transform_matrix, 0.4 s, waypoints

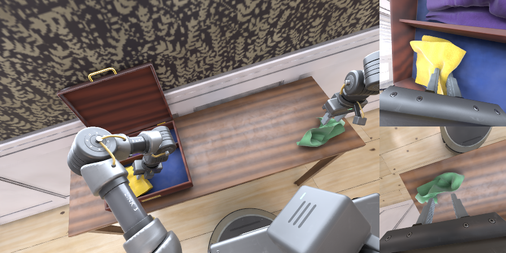R 405 -375 151, 0 0 -100, 6 100 0, 40. L 463 406 32, 0 57 -82, 1 -82 -57, 18. Base. Camera 128 145 883, 51 -1 -86, -26 -95 -15
right matrix: -0.998 0.061 0.004 0.405 0.061 0.998 0.001 -0.375 -0.004 0.001 -1.000 0.151; gripper: 0.040
left matrix: 1.000 0.012 -0.001 0.463 0.010 -0.825 0.565 0.406 0.005 -0.565 -0.825 0.032; gripper: 0.018
base: 0.000 0.000 0.000

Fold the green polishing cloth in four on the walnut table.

left matrix: 1.000 0.012 -0.001 0.462 0.010 -0.827 0.562 0.380 0.006 -0.562 -0.827 0.043; gripper: 0.020
